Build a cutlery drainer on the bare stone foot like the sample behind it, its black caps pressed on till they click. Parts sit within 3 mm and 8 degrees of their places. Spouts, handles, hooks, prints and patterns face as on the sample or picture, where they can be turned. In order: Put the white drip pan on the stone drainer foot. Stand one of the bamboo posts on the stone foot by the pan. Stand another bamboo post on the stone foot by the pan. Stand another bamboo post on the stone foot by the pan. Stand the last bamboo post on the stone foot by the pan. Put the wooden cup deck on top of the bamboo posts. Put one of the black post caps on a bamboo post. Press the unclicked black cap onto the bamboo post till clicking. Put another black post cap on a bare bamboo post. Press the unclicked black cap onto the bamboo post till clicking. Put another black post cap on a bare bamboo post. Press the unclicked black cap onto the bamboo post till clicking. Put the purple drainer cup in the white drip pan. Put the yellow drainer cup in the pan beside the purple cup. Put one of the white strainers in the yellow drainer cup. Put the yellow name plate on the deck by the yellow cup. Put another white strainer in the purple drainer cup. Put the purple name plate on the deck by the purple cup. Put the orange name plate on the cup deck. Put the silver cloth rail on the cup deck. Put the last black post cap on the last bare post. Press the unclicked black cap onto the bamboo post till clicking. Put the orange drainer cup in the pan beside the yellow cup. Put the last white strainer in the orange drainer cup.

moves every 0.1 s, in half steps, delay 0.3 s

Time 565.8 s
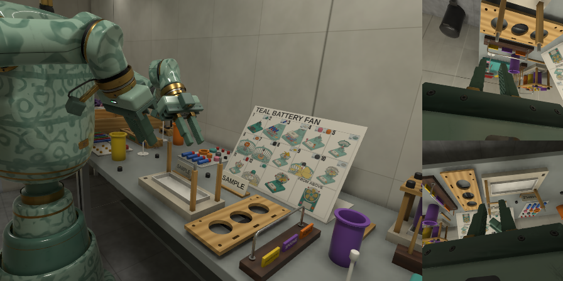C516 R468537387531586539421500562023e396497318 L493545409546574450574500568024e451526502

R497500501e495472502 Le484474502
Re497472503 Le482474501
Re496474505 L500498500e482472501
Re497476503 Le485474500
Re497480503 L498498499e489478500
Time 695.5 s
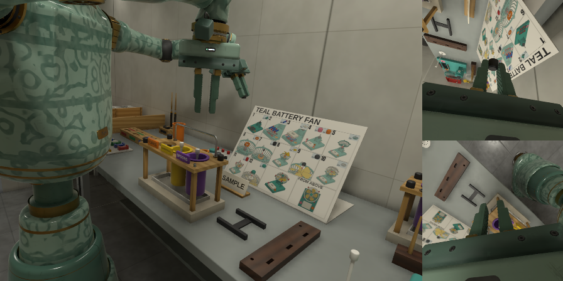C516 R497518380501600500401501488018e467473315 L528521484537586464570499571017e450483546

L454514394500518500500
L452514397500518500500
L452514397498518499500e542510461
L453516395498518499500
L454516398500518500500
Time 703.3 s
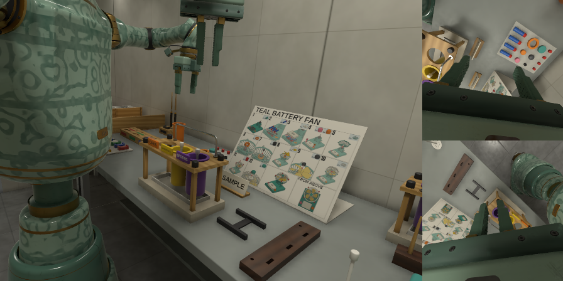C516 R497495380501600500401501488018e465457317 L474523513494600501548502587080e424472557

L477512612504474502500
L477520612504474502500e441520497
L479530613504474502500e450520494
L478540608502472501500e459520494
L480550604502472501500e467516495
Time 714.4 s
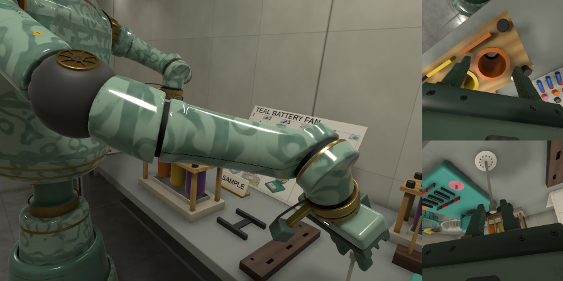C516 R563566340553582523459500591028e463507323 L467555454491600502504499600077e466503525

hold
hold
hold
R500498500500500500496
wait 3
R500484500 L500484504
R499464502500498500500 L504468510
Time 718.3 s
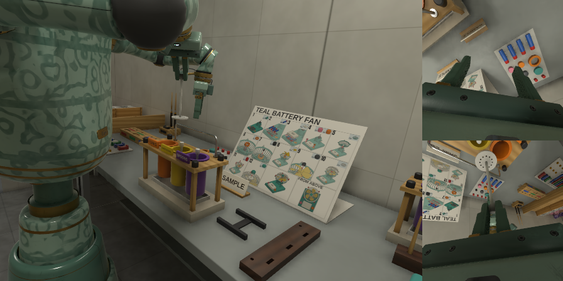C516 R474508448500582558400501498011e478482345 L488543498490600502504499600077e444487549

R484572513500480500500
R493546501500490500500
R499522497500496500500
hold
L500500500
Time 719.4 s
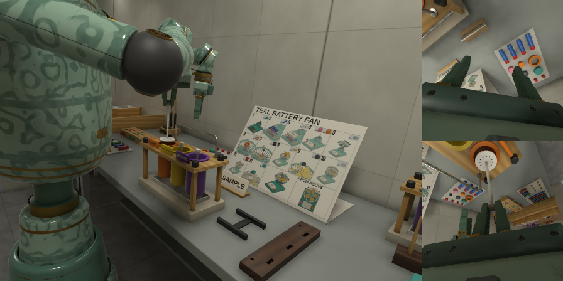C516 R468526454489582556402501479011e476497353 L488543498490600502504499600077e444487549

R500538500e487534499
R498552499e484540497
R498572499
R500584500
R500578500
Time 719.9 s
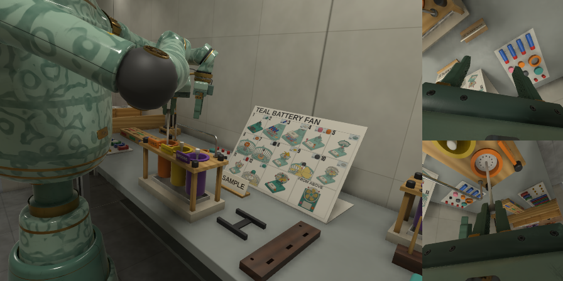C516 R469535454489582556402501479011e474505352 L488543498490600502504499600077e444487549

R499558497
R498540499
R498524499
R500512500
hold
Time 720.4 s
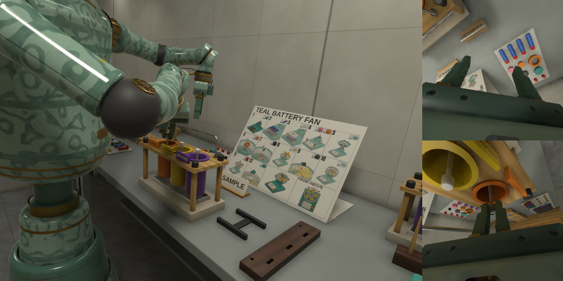C516 R469553454489582556402501479011e468515351 L488543498490600502504499600077e444487549

hold
hold
R498500499500500500511 L498488499500500500503
R498496499 L498476499
R500484500 L500456500
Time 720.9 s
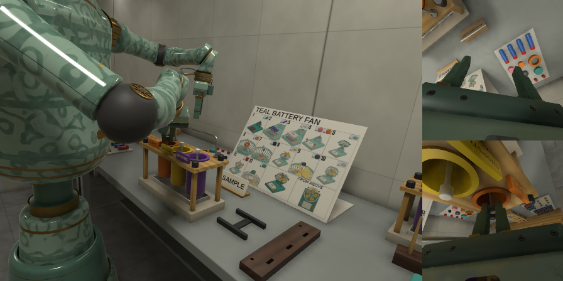C516 R469554454489582556402501479011e467516351 L488543498490600502504499600077e444487549

R502470496500502500500 L500444500
R509454480500510500500 L500450500
R520446457497522501500 L498466499
R531452431496530500500 L498484499
R540460415497536501500 L500494500
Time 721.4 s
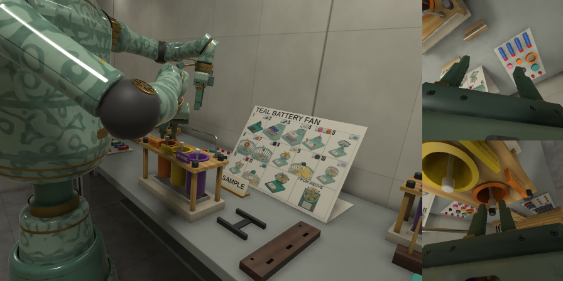C516 R469549452491582557402501483022e469513349 L489532498491600501504499600080e444483549

R546472402497536501500e483478411
R545482398497532501500e475482411
R546490396497530501500e466482412
R547496394496528500500e460480414
R547502394495528502500
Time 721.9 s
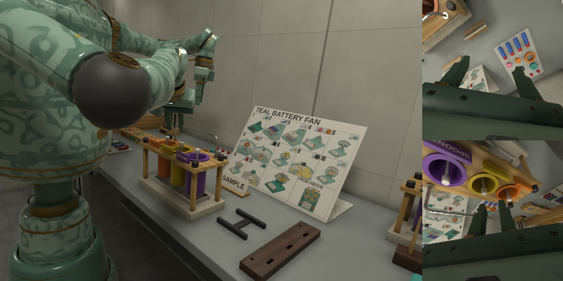C516 R481539427509583555401501515022e467505329 L489530498490600501504499600080e444482549

R546508396497530503540
R546516396497532501540
R545526398496534500540
R541532407496536500528
R535536422496534500500
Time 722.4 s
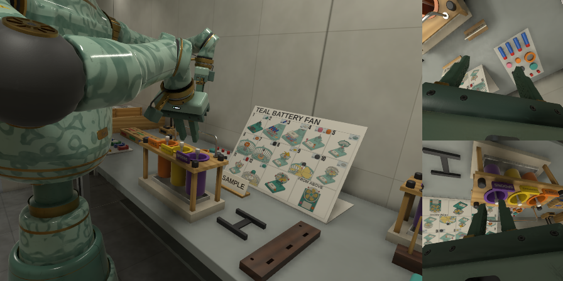C516 R492540402520585549408500539052e454501308 L489530498490600501504499600080e444482549

R523532445497524501500
R515524465497516501500
R506512485498508499500
hold
hold
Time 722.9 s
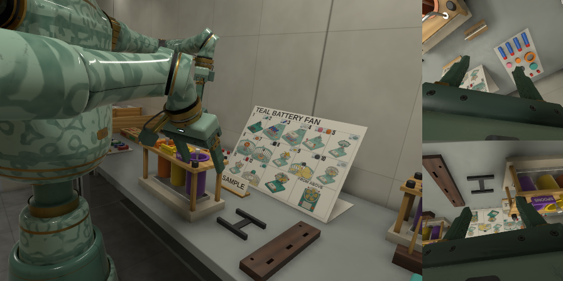C516 R500548383531586540420500560080e445501300 L489530498490600502504499600080e444482549

hold
hold
hold
hold
hold
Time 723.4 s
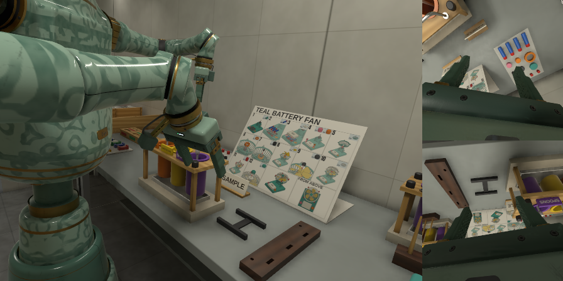C516 R500549383532586539421501561080e444501300 L489530498490600502504499600080e445482549

hold
hold
hold
hold
hold
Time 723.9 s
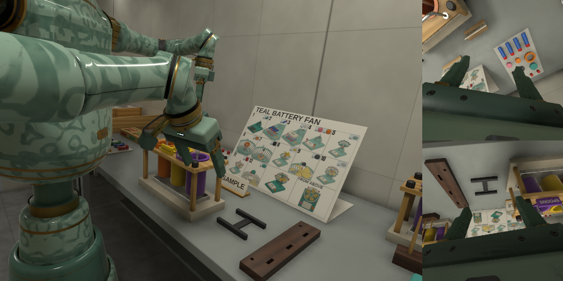C516 R500549383532586539421501561080e445501300 L489530498490600502504499600080e445482549

done
